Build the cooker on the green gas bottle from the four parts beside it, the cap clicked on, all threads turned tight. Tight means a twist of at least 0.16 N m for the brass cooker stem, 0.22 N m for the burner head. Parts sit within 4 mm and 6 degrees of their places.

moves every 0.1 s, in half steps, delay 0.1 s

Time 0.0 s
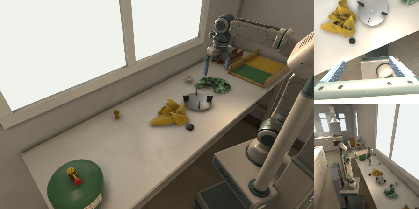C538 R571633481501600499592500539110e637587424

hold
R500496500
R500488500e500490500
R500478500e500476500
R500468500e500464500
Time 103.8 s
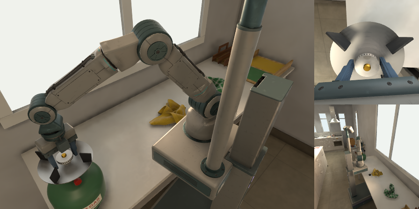C538 R421655366500600500556500583064e496557391

R500500500502394499500
R502500499501394502500
R500498500501396502500
R501498502500396500500
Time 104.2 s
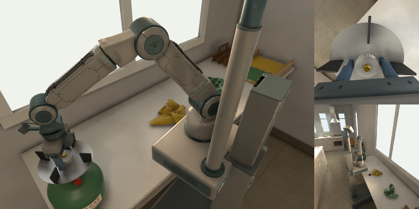C538 R421655366499600500483500598064e494556397

R500500500502394499500
R500502500502394499500
R500500500502398499500e491504517
R501500502500414500500
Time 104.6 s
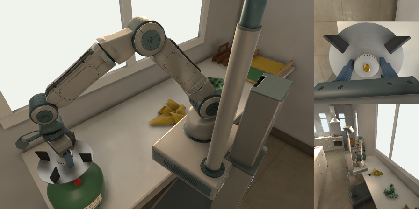C538 R421655366500600500420500560064e492557402

R500500500500440500476
R500500500500490500500
R500500500500538500500
R500500500500580500500
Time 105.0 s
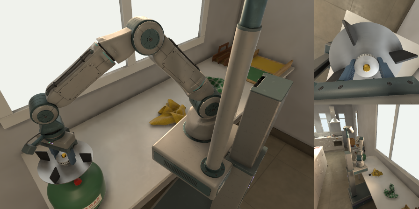C538 R421655366500600500406500535053e491557404

R500500500498604501500
R500500500498614501500
R500500500498616501500
R500500500497616499500
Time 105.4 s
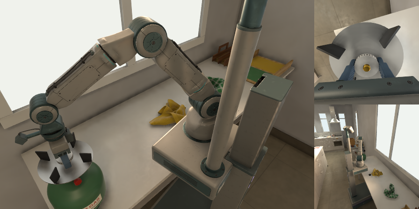C538 R421655366500600500454499589053e493557400

R500500500497616499500
R500500500497616499500
R500500500496616500500e514502469
R500500500497616502500
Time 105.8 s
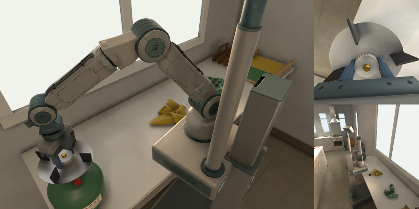C538 R421655366500600501535499594053e495557394

R499500498497616502500
R499500498497616502500
R499500498498616504500
R499500498498616504500
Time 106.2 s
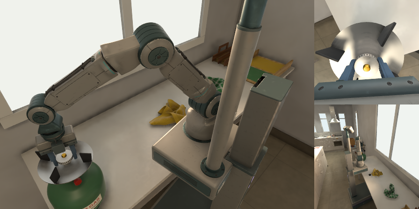C538 R421655366501600501593499537053e497558388

R499500498498614504500
R499500498499602503500
R499500498499588503500
R499500498499570503500
